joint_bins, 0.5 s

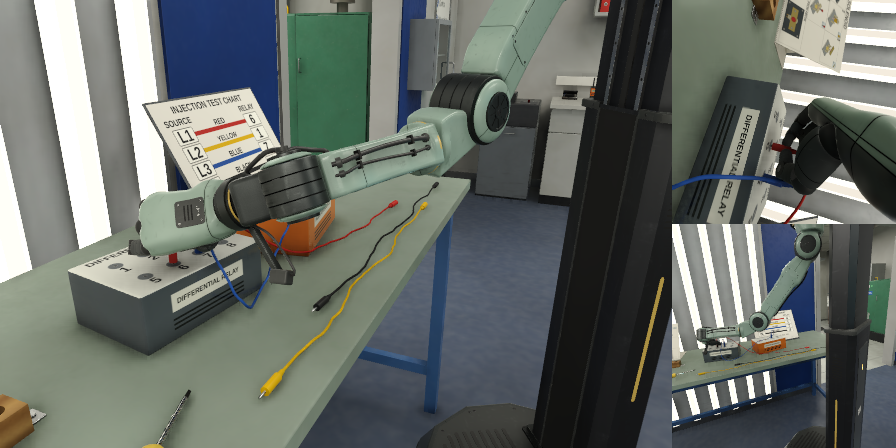R joints -35 33 53 -68 -68 18, 739 189 114, 25 -82 -51, 97 25 6, 0, tips 20 46 128, 24 70 131, 8 54 75, -13 51 67. Torso joints 755. Base. Camera 584 905 400, -11 -93 -34, -99 12 0

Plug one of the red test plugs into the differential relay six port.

128 130 120 126 130 134 0 128 128 128 128 128 128 128 128 128 128 128 128 128 128 128 128
